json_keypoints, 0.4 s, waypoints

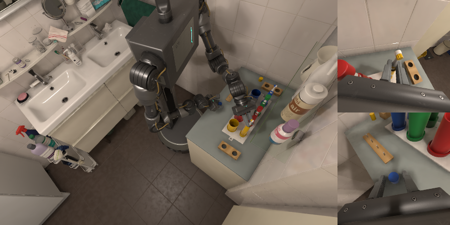R 351 35 21, 47 55 -69, 76 -65 0, 46. L 558 -111 177, 61 -49 -62, -62 -78 0, 13. Base. Camera 470 -590 1093, -34 34 -88, 87 47 -16
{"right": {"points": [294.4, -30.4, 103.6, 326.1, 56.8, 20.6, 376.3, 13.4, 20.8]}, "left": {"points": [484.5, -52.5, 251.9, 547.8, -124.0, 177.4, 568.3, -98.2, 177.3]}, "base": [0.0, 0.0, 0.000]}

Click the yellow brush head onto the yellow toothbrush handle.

{"right": {"points": [294.0, -30.4, 104.0, 337.5, 46.6, 21.0, 364.2, 23.5, 21.1]}, "left": {"points": [483.8, -53.0, 246.4, 539.9, -133.6, 172.0, 574.8, -90.0, 172.0]}, "base": [-0.2, 0.0, 0.000]}
